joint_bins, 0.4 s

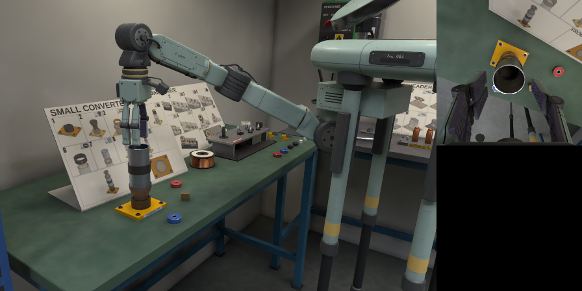R joints -42 116 -87 48 -72 109 -122, 457 580 213, 0 0 -100, 57 -82 0, 68. Torso joints 613. Base. Camera -323 1043 449, 69 -67 -28, -69 -72 3

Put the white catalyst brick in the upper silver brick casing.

125 130 128 122 128 131 126 144 128 128 128 128
